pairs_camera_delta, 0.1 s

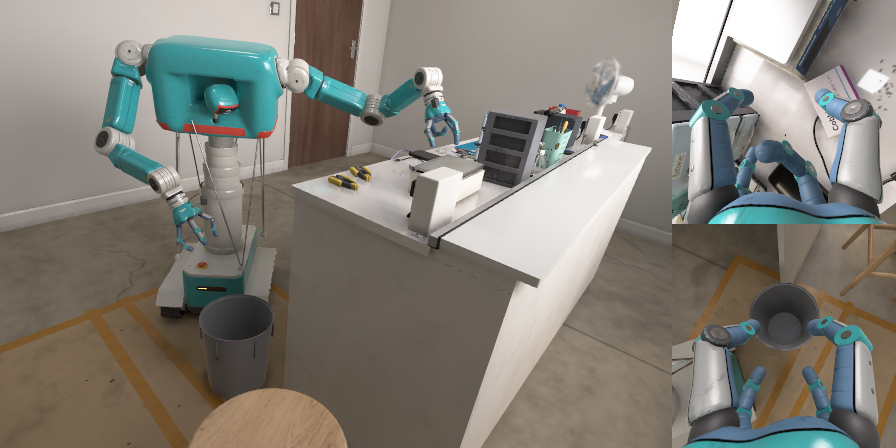R -409 51 1256, 46 86 23, -79 52 -32, 69, tips 0 -42 123, 41 0 123, 0 41 123, -41 0 123. L 343 -258 1292, 23 97 -6, -85 17 -50, 89, tips 0 51 124, 50 0 123, 0 -52 124, 17 0 79. Camera 1144, 10 -90 -43

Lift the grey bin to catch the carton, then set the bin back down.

R: position x=+0 y=+0 z=+0 grip=+1 thumb thumb_x=+0 thumb_y=-1 thumb_z=+0 index index_x=+0 index_y=+0 index_z=+0 middle middle_x=+0 middle_y=+0 middle_z=+0 ring ring_x=+0 ring_y=+0 ring_z=+0 | L: position x=-32 y=+28 z=+4 rotation rx=+0.4 ry=+6.8 rz=+2.1 grip=-1 thumb thumb_x=+0 thumb_y=+0 thumb_z=+0 index index_x=+1 index_y=+0 index_z=+0 middle middle_x=+0 middle_y=+0 middle_z=+0 ring ring_x=+0 ring_y=+0 ring_z=+0
